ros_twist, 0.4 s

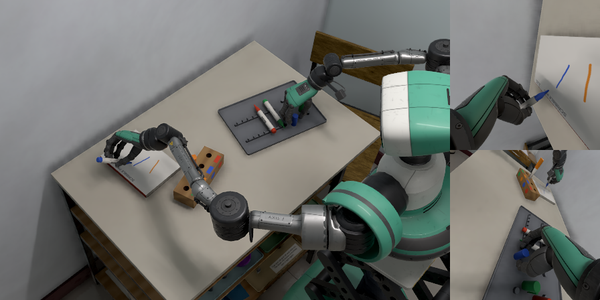R 494 -143 38, 1 2 -100, 42 91 2, 28, tips 15 25 124, 24 68 126, 6 69 125, -10 40 66, -21 39 59. L 745 400 79, 16 70 -70, -98 22 0, 10, tips 15 -34 124, 22 -58 125, 4 -59 125, -13 -60 120, -28 -55 109. Base. Camera -145 918 1486, 39 -44 -80, -72 -69 3

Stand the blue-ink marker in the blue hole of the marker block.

right_twist: {linear: {x: 0.000, y: 0.000, z: 0.000}, angular: {x: 0.00, y: 0.00, z: 0.00}}
right_gripper: {position: 0.008}
right_thumb: {thumb_x: 0.000, thumb_y: 0.026, thumb_z: 0.000}
right_index: {index_x: 0.000, index_y: -0.022, index_z: 0.000}
right_middle: {middle_x: 0.000, middle_y: -0.024, middle_z: 0.001}
right_ring: {ring_x: 0.000, ring_y: 0.000, ring_z: 0.000}
right_little: {little_x: 0.000, little_y: 0.000, little_z: 0.000}
left_twist: {linear: {x: -0.016, y: -0.030, z: 0.059}, angular: {x: -0.34, y: 0.06, z: 0.03}}
left_gripper: {position: 0.000}
left_thumb: {thumb_x: 0.007, thumb_y: -0.030, thumb_z: -0.017}
left_index: {index_x: -0.001, index_y: 0.016, index_z: -0.009}
left_middle: {middle_x: 0.001, middle_y: 0.009, middle_z: -0.003}
left_ring: {ring_x: 0.001, ring_y: 0.002, ring_z: 0.000}
left_little: {little_x: 0.000, little_y: 0.000, little_z: 0.000}
cmd_vel: {linear: {x: 0.000, y: 0.000}, angular: {z: 0.000}}
